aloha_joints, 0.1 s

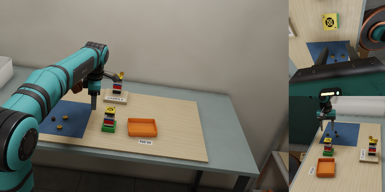R joints -3 -7 105 0 81 -109, 588 28 974, 0 0 -100, -92 -38 0, 56. Camera -322 -348 1652, 83 15 -53, 26 -96 13
[-0.055, -0.117, 1.836, -0.003, 1.416, -1.909, 0.51]

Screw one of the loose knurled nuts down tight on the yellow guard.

[-0.178, -0.151, 1.912, 0.001, 1.377, -1.952, 0.29]
